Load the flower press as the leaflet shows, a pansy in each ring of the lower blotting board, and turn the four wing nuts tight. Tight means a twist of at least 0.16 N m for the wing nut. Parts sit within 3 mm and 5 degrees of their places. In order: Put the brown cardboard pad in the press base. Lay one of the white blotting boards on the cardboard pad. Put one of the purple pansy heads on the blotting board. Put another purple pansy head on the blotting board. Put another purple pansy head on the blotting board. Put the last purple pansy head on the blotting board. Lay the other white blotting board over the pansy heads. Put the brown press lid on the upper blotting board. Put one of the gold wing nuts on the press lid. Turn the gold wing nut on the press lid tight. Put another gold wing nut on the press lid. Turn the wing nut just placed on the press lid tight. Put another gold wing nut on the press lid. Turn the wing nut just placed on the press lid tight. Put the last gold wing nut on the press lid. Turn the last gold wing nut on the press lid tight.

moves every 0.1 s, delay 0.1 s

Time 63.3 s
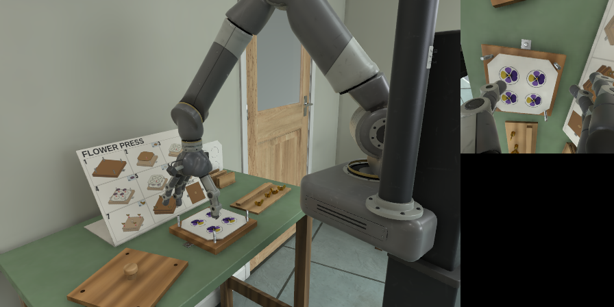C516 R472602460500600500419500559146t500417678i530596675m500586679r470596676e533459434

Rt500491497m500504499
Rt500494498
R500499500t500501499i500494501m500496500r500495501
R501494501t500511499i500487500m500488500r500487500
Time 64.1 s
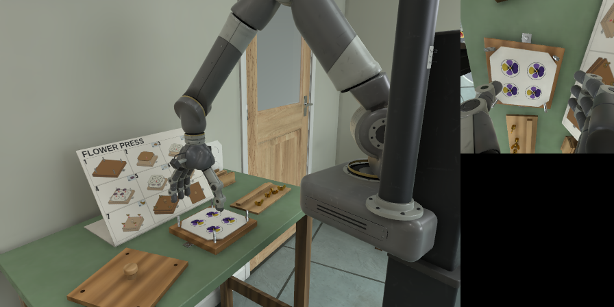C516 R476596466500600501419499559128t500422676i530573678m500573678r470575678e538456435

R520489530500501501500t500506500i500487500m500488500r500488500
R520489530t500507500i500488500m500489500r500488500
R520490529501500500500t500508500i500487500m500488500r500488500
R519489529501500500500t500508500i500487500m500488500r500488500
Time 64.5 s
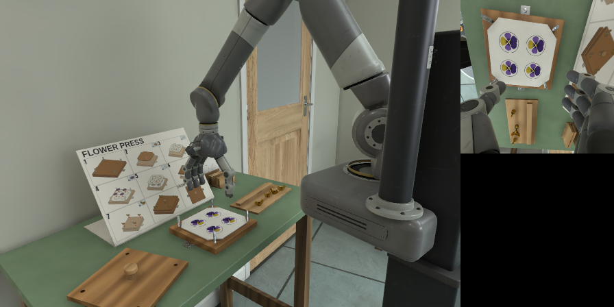C516 R485592479498600501420498559107t500430676i530558678m500560678r470560678e544453439

R520489530501501500500t500509500i500488500m500488500r500488500
R519489531501501501500t500510500i500488500m500488500r500488500
R518490531t500511500i500488500m500488500r500488500
R516490531501501500500t500511500i500488500m500488500r500488500
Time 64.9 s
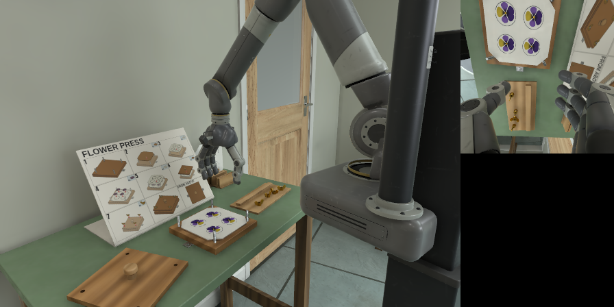C516 R493587493497600502420496560083t500440676i530543678m500545678r470546678e550451443

R514490532501501500500t500511500i500495500m500489500r500489500
R511489533t500510500i500495500m500495500r500495500
R508489535501501501500t500511500i500497500m500496500r500496500
R505490535t500512500e497504510
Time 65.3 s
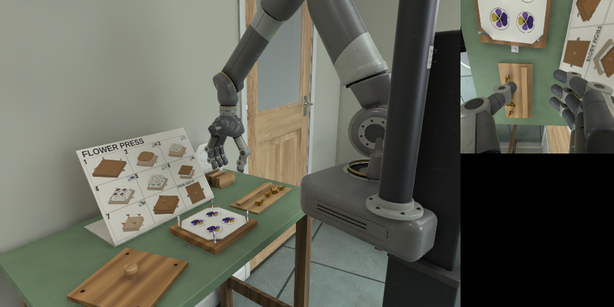C516 R498582508496600503421495561062t500451676i530536678m500536678r470537678e552452447

R503490535t500512500r500498500
R499491535501501501500t500504499i500497500m500496500r500496500
R497491536t500503500i500499500m500499500r500499500
R494491535t500505499i500498500m500498500r500498500
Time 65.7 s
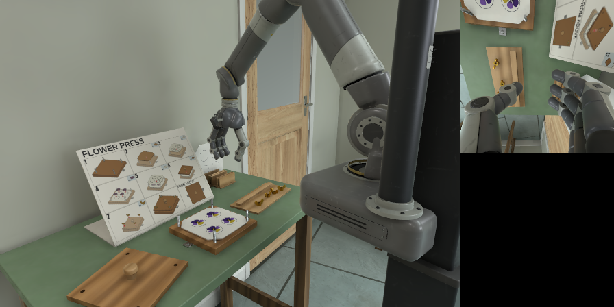C516 R498578524495600504422494562050t500460676i530534678m500533678r470533678e549455453

R491492535501501501500t500512498i500495499m500495499r500495499
R488493534t500503500i500501500m500501500r500501500
R486493533501501501500
R484493532t500496501
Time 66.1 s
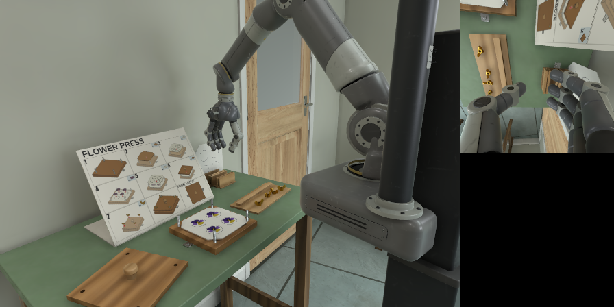C516 R492574539494600504423493563043t500466675i530533678m500532678r470533678e544462462

R483493532501500501500m500502500
R483494532502500501500
R483494533502501501500
R483493533
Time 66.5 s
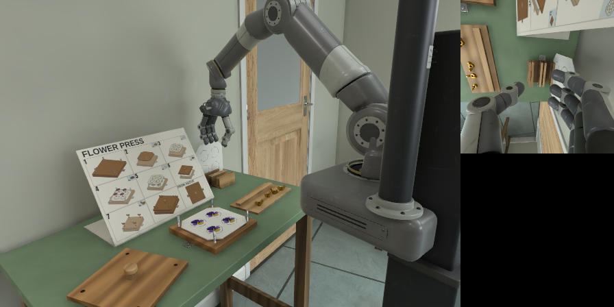C516 R485571554494600506423491563047t500464676i530534678m500534678r470534678e539471471

R483494532501501501500
R484495531501501502500
R486497529
R491504518
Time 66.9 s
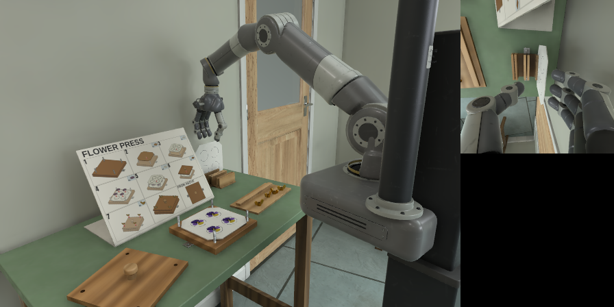C516 R477569567493600506424490564048t500463676i530534678m500534678r470534678e534483481

R496510507
R499507501
hold
hold
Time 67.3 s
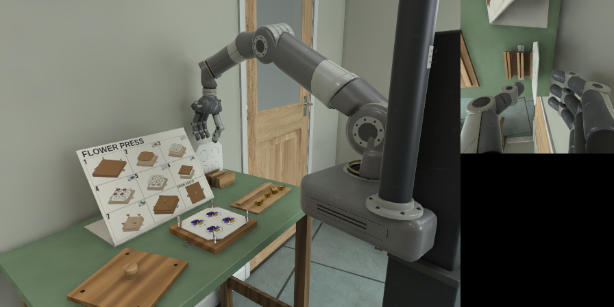C516 R476572569492599506424490564048t500463676i530534678m500534678r470534678e534486482

hold
R499504500t500504500i500496500m500496500r500496500
R498510501t500505500m500495500r500495500
R498516501t500505500i500495500m500495500r500495500
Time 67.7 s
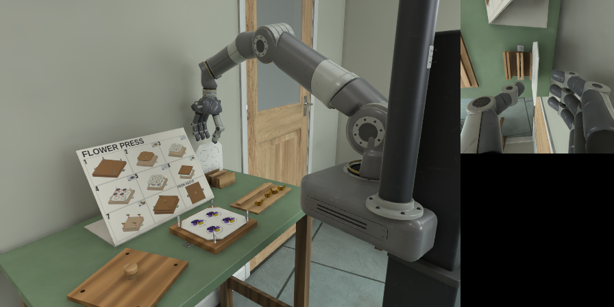C516 R476574569492599507424490564043t500466676i530532678m500532678r470532678e533487483

R500519501t500505500i500496500m500495500r500495500
R501517500t500505500i500496500m500495500r500495500
R500512500t500505500i500496500m500495500r500495500
R500506500t500505500i500496500m500495500r500495500
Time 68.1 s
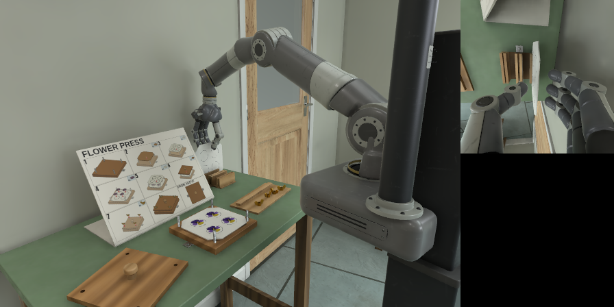C516 R476581569492599507424490564032t500471676i530527678m500526678r470526678e533489484

Rt500505500i500496500m500495500r500495500
Rt500505500i500496500m500495500r500495500
Rt500505500i500496500m500495500r500495500
Rt500505500i500496500m500495500r500495500
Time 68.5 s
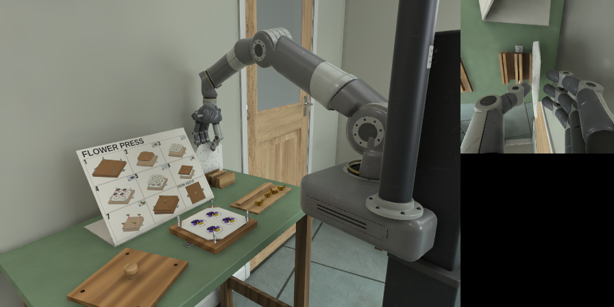C516 R476581569492599507424490564021t500477676i530523678m500520678r470520678e533489484

Rt500505500i500496500m500495500r500495500
Rt500505500i500496500m500495500r500495500
Rt500505500i500496500m500495500r500495500
Rt500505500i500496500m500495500r500495500
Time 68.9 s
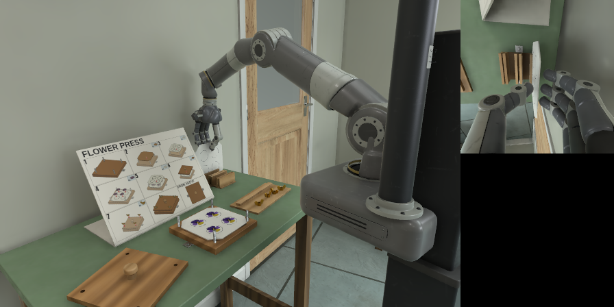C516 R476581569492599507424490564010t500482676i530518678m500515678r470515678e533489484

Rt500505500i500496500m500495500r500495500
Rt500505500i500496500m500495500r500495500
Rt500505500i500496500m500495500r500495500
Rt500505500i500496500m500496500
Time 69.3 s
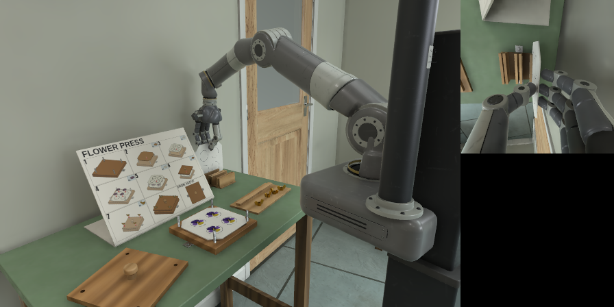C516 R476581569492599507424490564000t500487676i530514678m500510678r470510678e533489484

Rt500499500i500496500m500499500r500500499
Ri500496500r500500499
Rt500499499i500495500m500500499
R500499500t500507497i500499499m500496498r500497499
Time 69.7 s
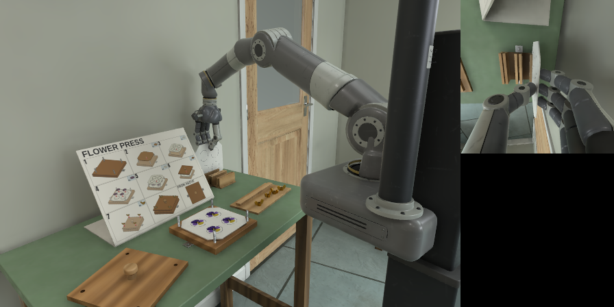C516 R476581569492599507424490564000t500486676i530509678m500509679r470510678e533489484

R500494500t500514495i500497498m500493498r500493498
R500486500t500520491i500494496m500489496r500489496
R500474499t500520491i500492496m500489495
R503466497500499501500t500518491m500488495
